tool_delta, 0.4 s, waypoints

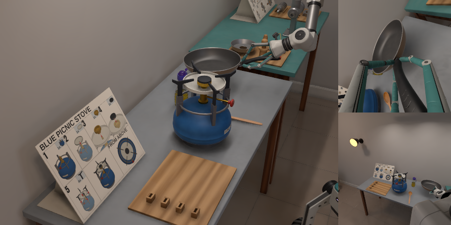R 367 932 1944, -82 52 26, 49 85 -16, 21, tips 0 -7 195, 18 12 199, -18 13 199. Base. Camera 1089, 1 53 85, 100 -1 0

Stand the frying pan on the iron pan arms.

R431357427506487493499t500511496i460481481m540479480 B500500500
